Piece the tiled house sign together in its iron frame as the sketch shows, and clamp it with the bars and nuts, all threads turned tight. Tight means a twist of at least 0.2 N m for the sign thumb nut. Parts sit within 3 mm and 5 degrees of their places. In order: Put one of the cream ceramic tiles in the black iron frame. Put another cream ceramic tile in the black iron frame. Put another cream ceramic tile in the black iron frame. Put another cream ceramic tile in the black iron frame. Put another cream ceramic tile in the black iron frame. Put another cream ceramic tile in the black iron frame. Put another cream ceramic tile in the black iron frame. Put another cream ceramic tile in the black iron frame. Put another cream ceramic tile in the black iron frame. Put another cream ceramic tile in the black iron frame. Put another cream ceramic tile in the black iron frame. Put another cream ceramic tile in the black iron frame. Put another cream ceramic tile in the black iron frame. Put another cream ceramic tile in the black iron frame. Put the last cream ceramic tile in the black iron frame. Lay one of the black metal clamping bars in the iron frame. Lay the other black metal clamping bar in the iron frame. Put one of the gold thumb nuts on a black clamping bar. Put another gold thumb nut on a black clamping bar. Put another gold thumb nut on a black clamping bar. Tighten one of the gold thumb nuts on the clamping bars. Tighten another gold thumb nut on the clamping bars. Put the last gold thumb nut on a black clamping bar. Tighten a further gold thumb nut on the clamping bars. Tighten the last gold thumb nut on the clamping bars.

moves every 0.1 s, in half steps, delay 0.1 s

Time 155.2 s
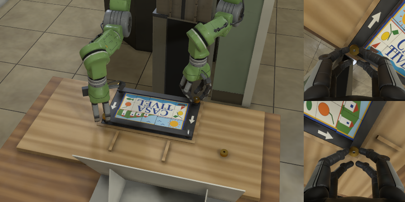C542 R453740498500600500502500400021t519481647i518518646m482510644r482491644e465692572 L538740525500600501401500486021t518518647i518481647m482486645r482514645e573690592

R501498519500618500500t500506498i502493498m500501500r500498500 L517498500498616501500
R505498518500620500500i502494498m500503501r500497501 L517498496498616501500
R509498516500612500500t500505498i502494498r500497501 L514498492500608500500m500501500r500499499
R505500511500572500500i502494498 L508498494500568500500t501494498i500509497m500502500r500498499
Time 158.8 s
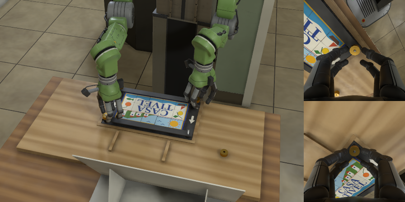C542 R461740501500600500438500579032t519476647i518524647m482523647r482477646e468685577 L542740517500600500568500573031t519524646i518476647m482477646r482523646e568702586

R492498510500432500500 L507500510500434500500
R496498505500474500500 L502500506500474500500
hold
R501500502
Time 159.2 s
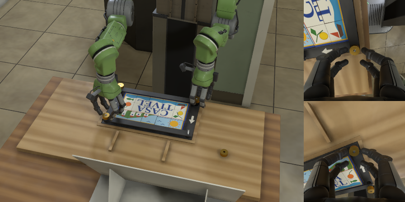C542 R459740502500600500418500557032t519476647i518524647m482523647r482477646e468684578 L542740518500600500543500590031t519524646i518476647m482477646r482523646e569702587

hold
hold
R500498503500502500500t500506500i500494500m500495500r500505500 L501498502500502500500t500496500i500505500m500505500r500495500
R500498503500504500500 L501498502500504500500t500491500
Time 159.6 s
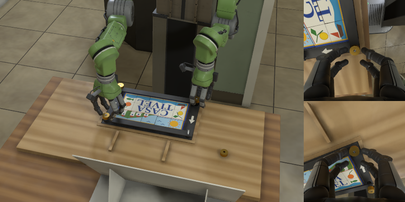C542 R459740502500600500418500557030t519477647i518523647m482523647r482477646e468684578 L542740518500600500544500590030t519523646i518477647m482477646r482523646e568702587

R500498503500504500500t500506500i500494500m500495500 L501500502500506500500t500496501i500505500
R501500502500504500500t500501500i500495500m500495500r500505500 L501500502500506500500i500505500m500505500r500495500
R500500503500506500500t500506498i500492497m500493498r500506498 L500500500500504500500t500495498i500509497m500508498r500492498
R501500502500512500500t500517493i500478490m500480491r500520491 L498500501500512500500t500482493i500525489m500523490r500477490
